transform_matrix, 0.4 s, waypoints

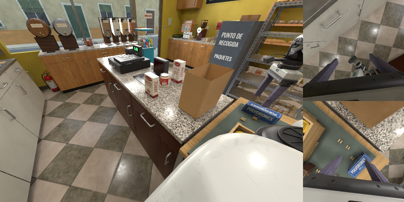R 90 -774 153, -1 0 -100, 45 -89 0, 94. L 217 466 93, 0 0 -100, 87 -50 0, 128. Base. Head -40 38. Camera 136 -55 472, 60 -51 -62, -64 -77 0
right matrix: 0.893 0.449 -0.006 0.090 0.449 -0.893 -0.004 -0.774 -0.007 0.001 -1.000 0.153; gripper: 0.094
left matrix: 0.498 0.867 0.000 0.217 0.867 -0.498 -0.003 0.466 -0.002 0.001 -1.000 0.093; gripper: 0.128
base: 0.000 0.000 0.000
head: -0.697 0.664

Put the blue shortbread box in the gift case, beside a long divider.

right matrix: 0.994 -0.113 -0.008 0.083 -0.113 -0.994 0.001 -0.783 -0.008 0.000 -1.000 0.149
left matrix: 0.498 0.867 0.000 0.216 0.867 -0.498 -0.003 0.466 -0.002 0.001 -1.000 0.093
base: -0.001 0.000 0.000
head: -0.689 0.662
